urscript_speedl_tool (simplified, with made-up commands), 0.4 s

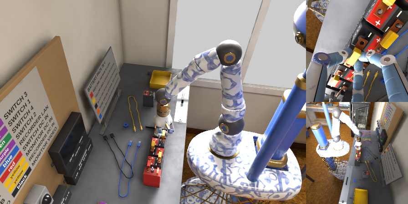R 66 932 780, 3 100 -1, -99 3 16, 9, tips 0 -18 147, 7 7 143, -7 7 143. Base. Camera 1075, 1 67 74, 100 -2 0

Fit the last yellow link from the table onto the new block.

speedl(in_tool([0.001, -0.001, 0.016, 0.06, 0.02, -0.03]), a=5)
rq_move(255)
set_thumb([0.000, 0.000, 0.000])
set_index([0.000, 0.000, 0.000])
set_middle([0.000, 0.000, 0.000])
set_base([0.000, 0.000, 0.000])
